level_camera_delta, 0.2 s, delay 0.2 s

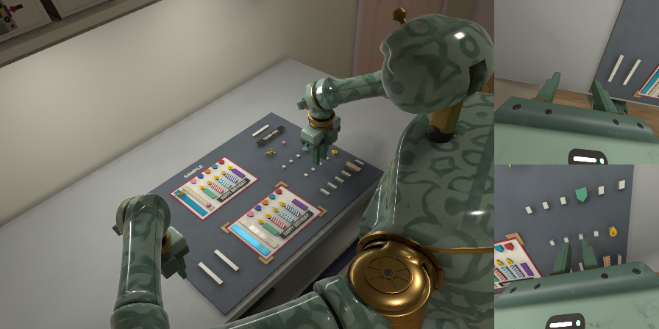R 134 847 938, -1 100 0, 72 0 69, 21. L -228 784 512, 0 100 0, 72 0 69, 60. Base. Camera 893, -6 67 74, 100 8 0

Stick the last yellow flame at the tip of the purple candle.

R542503548500500500500 L500500500 B500500500
